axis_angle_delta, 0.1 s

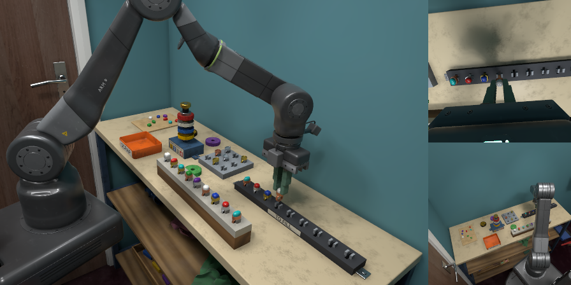R 438 -426 81, 0 0 -100, -26 -97 0, 14. Base. Camera -222 -729 541, 71 56 -43, 63 -78 3

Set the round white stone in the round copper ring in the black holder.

position: 0.0 0.0 -0.3; gripper: 0.0
base: 0.0 0.0 0.0
